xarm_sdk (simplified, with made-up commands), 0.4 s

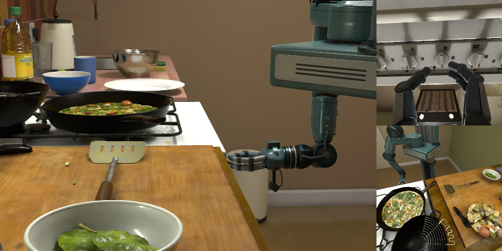R 380 -13 814, 69 73 -4, -73 69 -1, 31, tips 0 -23 122, 10 23 123, -10 22 123. Camera -444 1058 1212, 66 -72 -22, -73 -68 1
arm.set_servo_cartesian([379.8, -12.7, 814.4, -169.1, 87.8, -122.6])
arm.set_gripper_position(252)
arm.move_thumb(0.0, -23.3, 122.4)
arm.move_index(9.7, 22.7, 123.1)
arm.move_middle(-9.7, 22.3, 123.0)

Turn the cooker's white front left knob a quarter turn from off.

arm.set_servo_cartesian([379.3, -11.1, 814.0, -168.7, 87.8, -122.2])
arm.set_gripper_position(253)
arm.move_thumb(0.0, -23.5, 122.4)
arm.move_index(9.7, 22.4, 123.1)
arm.move_middle(-9.7, 23.2, 123.0)
